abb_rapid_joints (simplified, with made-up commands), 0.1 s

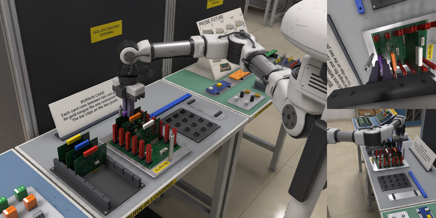R joints 22 96 -93 90 -85 86 -38, 756 218 113, 1 0 -100, -96 -26 -1, 8. Torso joints 640. Base. Camera -121 686 737, 70 -49 -52, -55 -83 5
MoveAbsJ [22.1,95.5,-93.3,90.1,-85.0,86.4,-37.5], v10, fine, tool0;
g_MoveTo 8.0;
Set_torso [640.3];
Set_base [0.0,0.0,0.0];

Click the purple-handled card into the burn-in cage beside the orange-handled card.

MoveAbsJ [21.7,93.8,-95.0,89.6,-86.5,84.8,-37.7], v100, fine, tool0;
g_MoveTo 0.0;
